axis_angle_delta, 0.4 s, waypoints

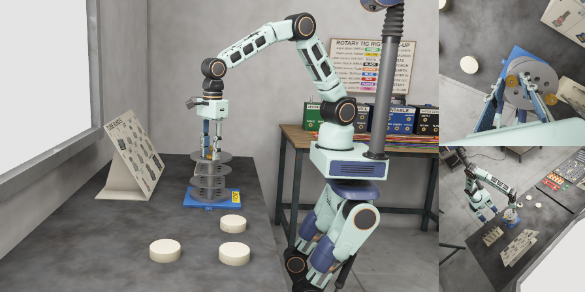R 510 221 1040, 0 0 -100, 67 -74 0, 40. Base. Camera 476 1469 1360, 1 -97 -23, -100 -1 4

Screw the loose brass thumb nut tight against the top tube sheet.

rotation: 0.00 0.01 1.00 49.2
base: 0.0 0.0 0.0
